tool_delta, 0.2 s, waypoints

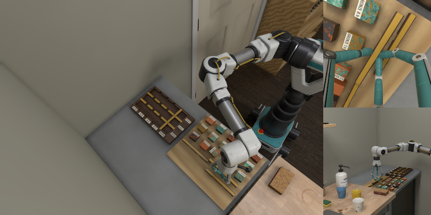R 163 1092 250, -1 100 0, -77 0 -64, 9, tips 0 -16 198, 5 7 196, -4 7 197. Base. Camera 1145, -10 87 49, 99 11 0

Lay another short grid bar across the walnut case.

R425498484500498530491t500516495i489490495m511489495 B500500500
